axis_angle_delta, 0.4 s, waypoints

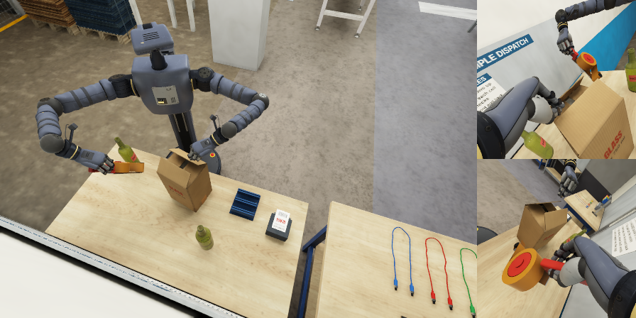R 525 -254 439, -7 2 -100, 21 98 0, 16, tips 16 31 124, 21 63 126, 4 62 125, -13 60 121, -28 59 109. L 510 131 421, 1 -45 -89, -41 81 -41, 0, tips 13 -42 123, 23 -47 125, 5 -51 125, -10 -41 61, -22 -40 55. Base. Camera 1135 252 1320, -54 8 -84, 14 99 1

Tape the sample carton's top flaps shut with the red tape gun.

right position: 0.0 0.1 10.0; rotation: -0.05 1.00 0.07 0.4; gripper: 0.1; thumb: 0.2 4.0 -2.1; index: -0.1 -2.5 -1.1; middle: 0.1 -1.1 -0.5; ring: 0.0 -0.3 -0.1; little: 0.0 0.1 0.0
left position: 0.0 0.0 0.0; thumb: 0.0 -0.3 -0.1; index: 0.1 -0.3 0.0; middle: 0.0 0.0 -0.1; ring: 0.0 0.0 0.0; little: 0.0 0.0 -0.1
